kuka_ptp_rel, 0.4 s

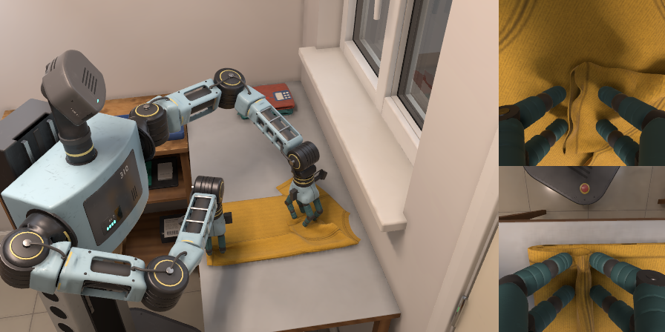R joints 66 -17 -94 85 -113 91 162, 264 175 25, 0 0 -100, -50 87 0, 15, tips 18 -16 131, 19 15 131, -19 15 130, -19 -15 131. L joints 88 72 -107 99 -94 68 0, 465 372 28, 6 -3 -100, 88 -47 7, 29, tips 19 23 131, 19 -23 131, -19 -22 131, -19 22 131. Torso joints 649. Base. Camera 739 -652 1119, -30 70 -65, 93 37 -3

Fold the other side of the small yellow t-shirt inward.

R: PTP_REL {A1 -0.83, A2 -0.74, A3 0.50, A4 -0.78, A5 0.00, A6 -1.62, A7 -0.28}
R: GRIP(30.1)
R: SET_thumb({thumb_x 0.0, thumb_y -4.3, thumb_z 0.0})
R: SET_index({index_x 0.0, index_y 6.2, index_z -0.3})
R: SET_middle({middle_x 0.0, middle_y 4.9, middle_z -0.1})
R: SET_ring({ring_x 0.0, ring_y -5.2, ring_z 0.1})
L: PTP_REL {A1 0.21, A2 0.97, A3 -0.21, A4 0.87, A5 -0.21, A6 2.47, A7 -0.07}
L: GRIP(30.3)
